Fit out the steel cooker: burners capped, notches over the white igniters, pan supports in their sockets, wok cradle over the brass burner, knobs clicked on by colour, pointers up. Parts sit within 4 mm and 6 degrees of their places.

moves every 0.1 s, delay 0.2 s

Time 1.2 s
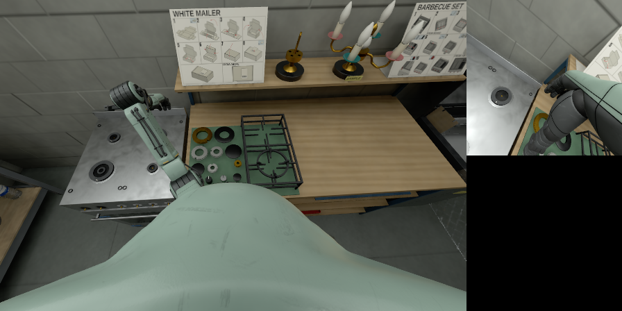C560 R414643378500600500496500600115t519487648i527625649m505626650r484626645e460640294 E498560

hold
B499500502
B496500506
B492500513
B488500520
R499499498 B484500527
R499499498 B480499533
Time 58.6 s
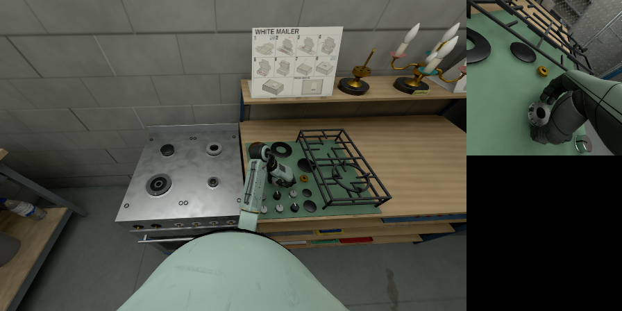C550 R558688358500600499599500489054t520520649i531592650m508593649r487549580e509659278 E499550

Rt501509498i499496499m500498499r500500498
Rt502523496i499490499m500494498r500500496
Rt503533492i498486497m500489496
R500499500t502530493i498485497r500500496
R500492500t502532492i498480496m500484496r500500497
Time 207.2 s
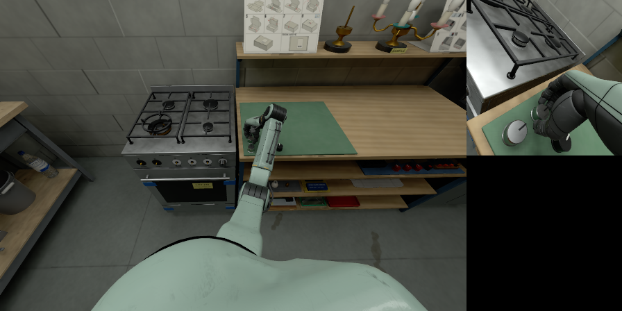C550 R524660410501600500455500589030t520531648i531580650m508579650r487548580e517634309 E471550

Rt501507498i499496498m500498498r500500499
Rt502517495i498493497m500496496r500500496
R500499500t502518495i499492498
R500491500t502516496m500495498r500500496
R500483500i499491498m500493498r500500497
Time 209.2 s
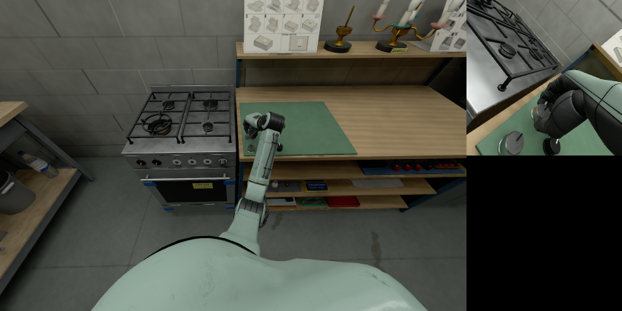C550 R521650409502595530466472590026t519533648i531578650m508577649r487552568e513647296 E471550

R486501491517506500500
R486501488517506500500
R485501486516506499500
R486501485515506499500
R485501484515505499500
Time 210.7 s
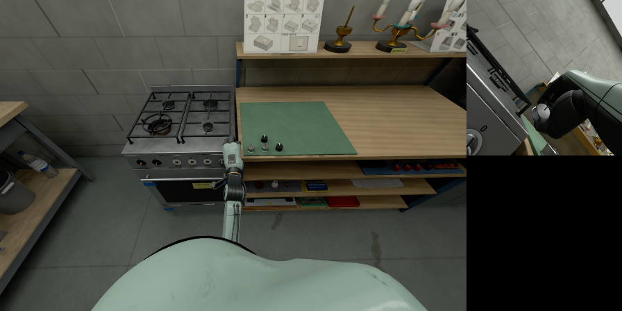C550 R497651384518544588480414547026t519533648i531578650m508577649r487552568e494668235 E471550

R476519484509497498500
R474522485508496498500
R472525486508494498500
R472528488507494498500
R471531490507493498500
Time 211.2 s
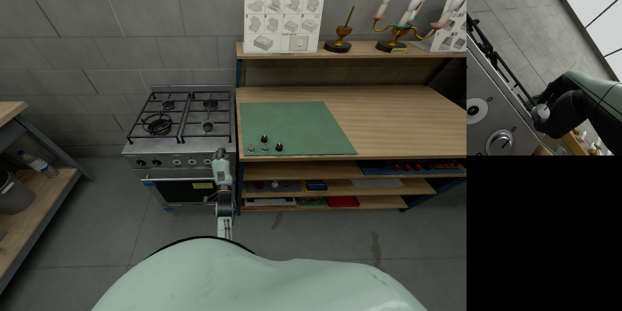C550 R482663374513527596473408529026t519533648i531578650m508577649r487552568e495667226 E471550

R472532492507493498500
R474531493506493498500
R477529495507493498500
R481526497508493497500
R485520500508494497500
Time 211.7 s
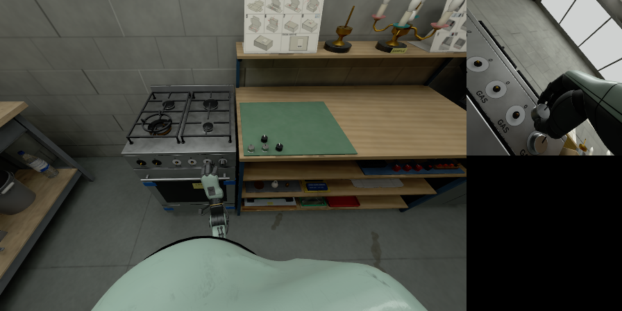C550 R469678370503514599468407514026t519533648i531578650m508577649r487552568e495667230 E471550

R490514501508496498500
R496507502508497499500
R500502502506498499500
R501500501503500499500
hold
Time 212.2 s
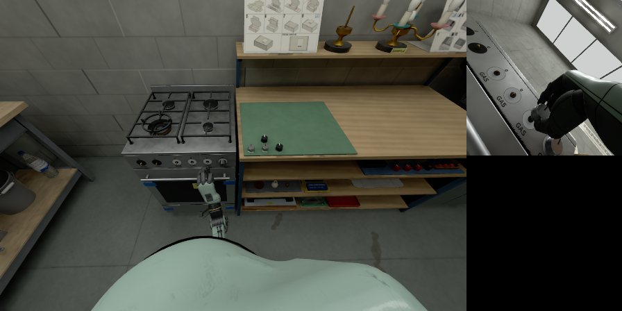C550 R464683370496499600464407498026t519533648i531578650m508577649r487552568e494668241 E471550

hold
hold
R500499509
R500498517
R500498518
R500499515
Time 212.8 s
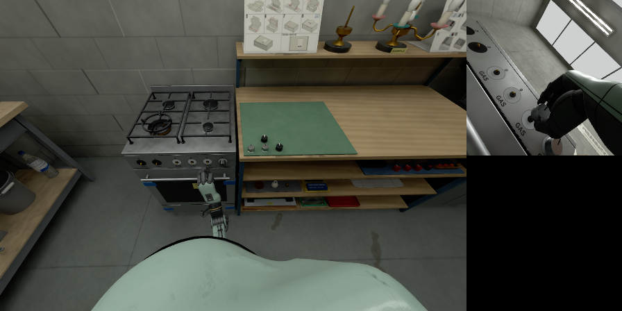C550 R464683373497498600463407497026t519533648i531578650m508577649r487552568e493667245 E471550

R500499512
R500500510
R500500509
R500500508
hold
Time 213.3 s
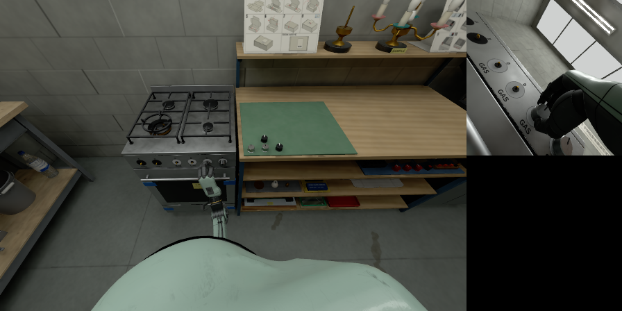C550 R464683380497498600463407497026t519533648i531578650m508577649r487552568e492667251 E471550

R500499503t504522494i497488497
hold
hold
R500499507t505532488i497482494m500487495
R500499511t506539484i497478492m500484493
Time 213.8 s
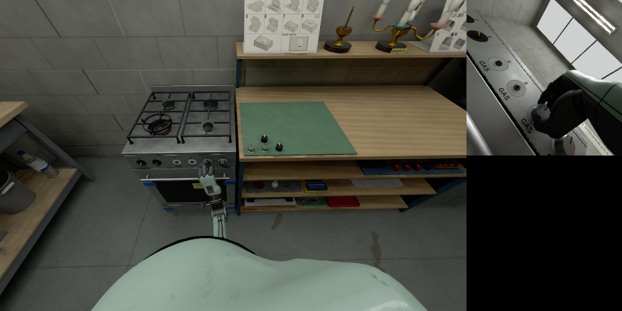C550 R464683381496498600463407497026t520533648i531579650m508577649r487552568e492667252 E471550

R500499515t506539484m500483493
R500499517t504539484m499482492
R500499517
hold
hold
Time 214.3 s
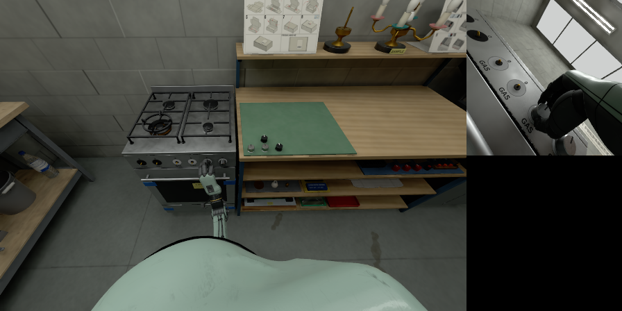C550 R464683383496498600463407497025t520534648i531578650m507576649r487552568e492666255 E471550

R501499510
R501499505
R501499500
R501499496
R501499495
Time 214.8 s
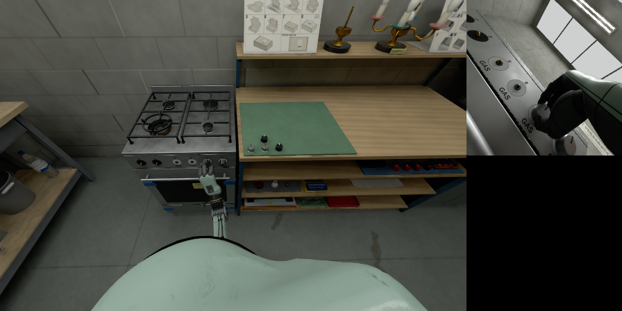C550 R464683381496498600463407497024t520534648i531578650m507576649r487552568e492667252 E471550

hold
hold
R500499496t502521494i499489497m500491496
R500499497t500501500i500500501m500499500
Rt500499500i500501500m500501500
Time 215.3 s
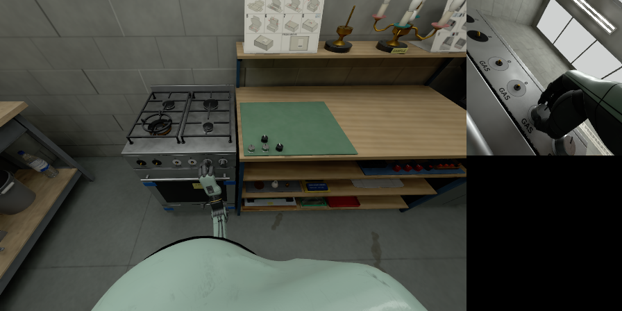C550 R465683380497498600463407497025t520534648i531578650m507576649r487552568e492667251 E471550

hold
Rt500501499i499501499m500501499
R500500497t500500499m500501500
R500500487t500496500i500504500m500505500r500500501
R500500477t500493500i500509500m500508501r500498505
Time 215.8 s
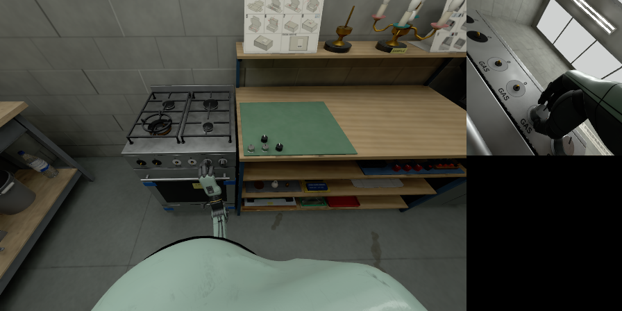C550 R465683380497498600463407497030t520531648i531581650m507578649r487552568e492667251 E471550

R501498481496500499500i500507500m501507500r500497508
R501495492492501499500t500497500i500502500m501504500r500497508
R504491499491503500500m501502500r500499506
R507488500491504500500t500501500
R510484500491505500500r500500502
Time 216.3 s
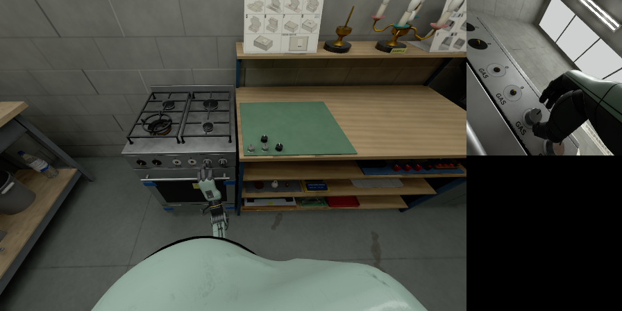C550 R465682373498507600462408505044t520524648i530588650m508586649r487549577e494668237 E471550

R512481501491506500500
R512479502491506500500t500500501
R512479503491505500500
R512479504492504500500
R513480505492504500500
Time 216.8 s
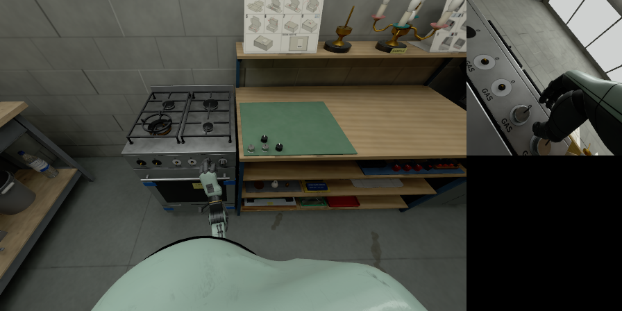C550 R471673374507524597464410525043t520525649i531587650m508587650r487549579e496667227 E471550

R513480506491503500500
R512481506491502499500
R511483506491502499500
R512484507491502499500
R513485507491501499500
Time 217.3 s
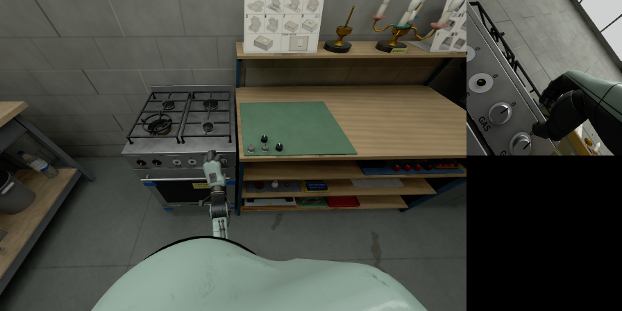C550 R478663376513540591465416542043t520525649i531587650m508587650r487549579e495667227 E471550

R513487507491500499500
R513488508491499498500
R514489508490499498500
R515490508490500498500
R517492508490500498500
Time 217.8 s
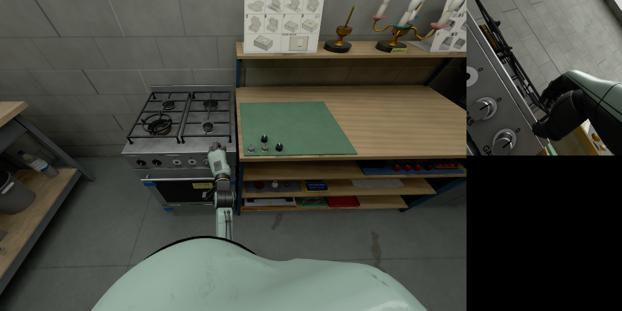C550 R485656380514555582463426556043t520525649i531587650m508587650r487549579e494668235 E471550

R519493508490499498500
R521493508489499498500
R523494508489499499500
R526495508488499499500
R529495508488498498500
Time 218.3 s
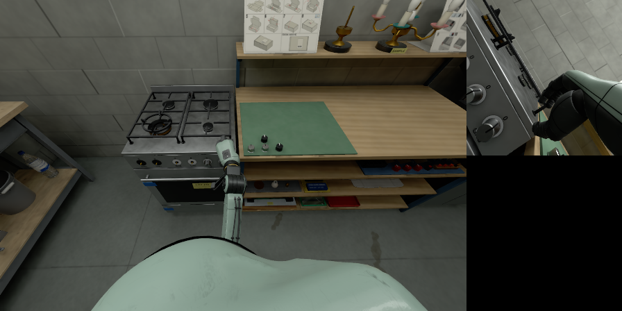C550 R495653384516570570459440569043t520525649i531587650m508587650r487549579e496667249 E471550

R532495508488498499500
R535496508487498500500
R538496508486498500500
R543495508485497500500
R545494509485495502500
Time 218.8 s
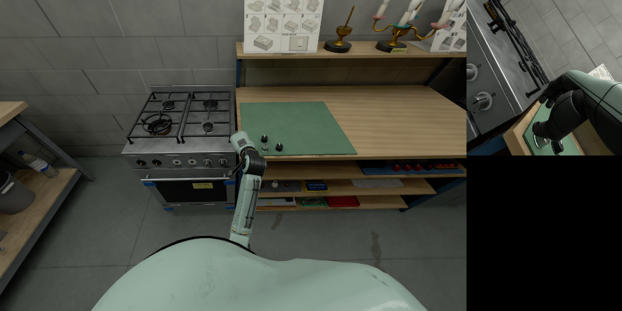C550 R512651388514584552455458579043t520525649i531587650m508587650r487549579e504662270 E471550

R545494509485493503500
R542495509485492503500
R534496509485491504500
R525498509486491504500
R516500509486491502500
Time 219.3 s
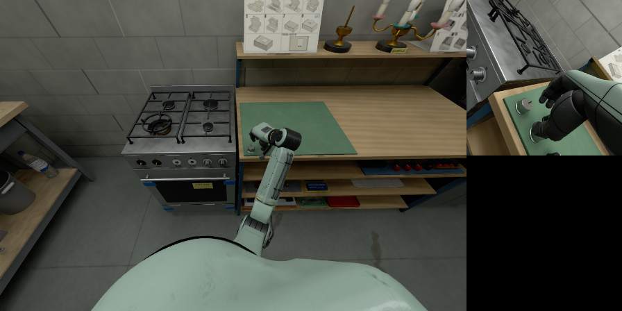C550 R537649392504597525445481581043t520525649i531587650m508587650r487549579e523647292 E471550

R510502507486492501500
R504501505487494500500
R501501502490496499500
R500500501495497499500
R500500500499499500500
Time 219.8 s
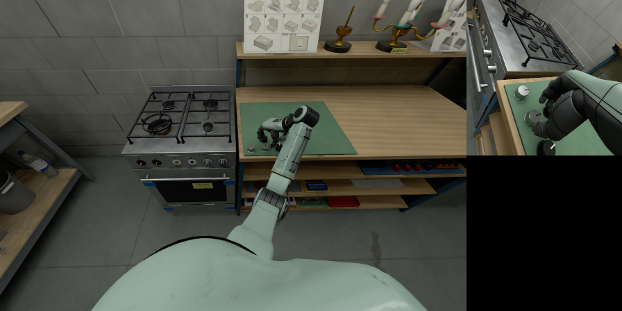C550 R542650394500600503435498576043t520525649i531587650m508587650r487549579e530632306 E471550

hold
hold
R500507501
R500515502
R500519501
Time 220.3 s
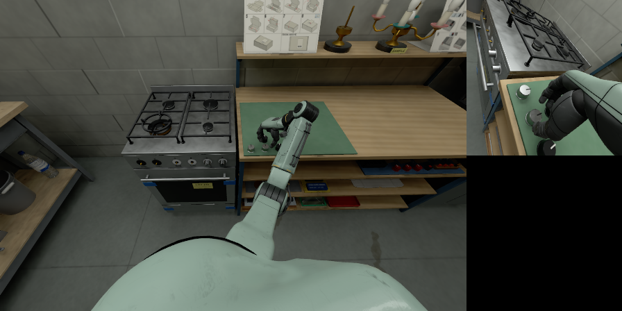C550 R542650394500600500434500575043t520525649i531587650m508587650r487549579e530631307 E471550

R500517500t500503500i500498500m500499500
R500514500t500506500i500495500m500495500
R500510500t500509500i500492500m500492500
R500505500t500510500i500490500m500490500
Rt500510500i500489500m500490500
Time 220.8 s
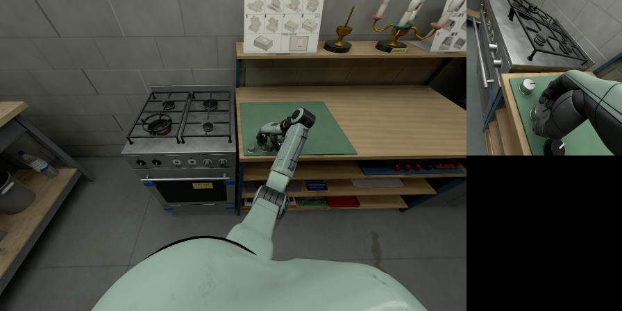C550 R542660395500600500434500575033t520531649i531582650m508582650r487549579e529634305 E471550

Rt500506498i500498499m500500499
Rt501514495i499495497m499497497r500500497
Rt502523492i498491496m499493496
R500498500r500500496
R500491500t502518495i498489497r500500497
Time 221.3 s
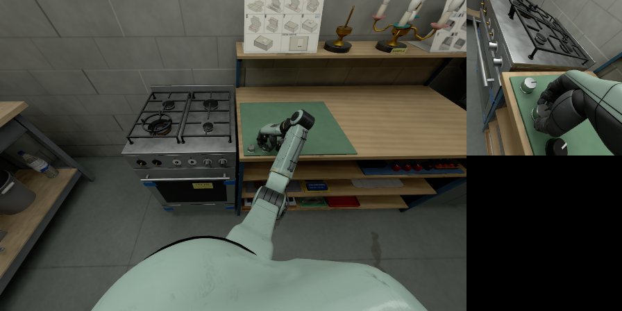C550 R542660395500600500434500575026t519535648i531580650m508579649r487549577e529634305 E471550

R500483500t502514497i499490498m500493498r500500497
R500479500r500500497
R499481500r500501497
R499488500t501515496i498491498m500494498r500501497
hold
